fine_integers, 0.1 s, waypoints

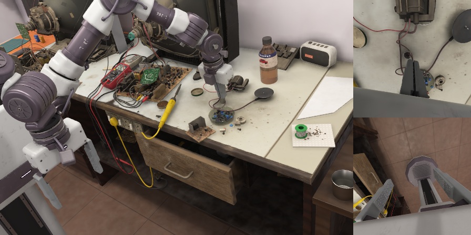R 370 75 197, 0 0 -100, 0 -100 0, 104. L 331 676 33, 1 14 -99, 100 -8 0, 1. Camera 946 -124 690, -61 56 -57, 76 62 -20
37009,7530,19672,31391,-3,-42,10399,33112,67560,3275,-22350,-20598,-1560,90

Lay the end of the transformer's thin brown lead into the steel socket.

36958,7567,19679,31401,-2,-22,10400,32778,67331,3532,-22401,-20658,-1461,0
